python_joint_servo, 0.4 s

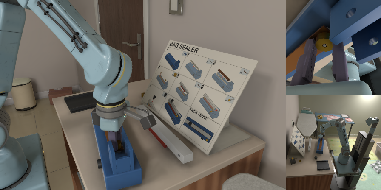R joints 2 18 -49 118 1 60 143, 351 -270 77, 0 0 -100, -65 -76 0, 24. Torso joints 414. Base. Camera 211 -688 398, 43 81 -40, 88 -48 -2
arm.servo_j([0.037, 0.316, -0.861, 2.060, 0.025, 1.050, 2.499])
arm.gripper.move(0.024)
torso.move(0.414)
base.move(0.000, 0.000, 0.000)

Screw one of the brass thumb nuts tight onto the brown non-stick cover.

arm.servo_j([0.034, 0.321, -0.866, 2.057, 0.019, 1.062, 2.511])
arm.gripper.move(0.034)
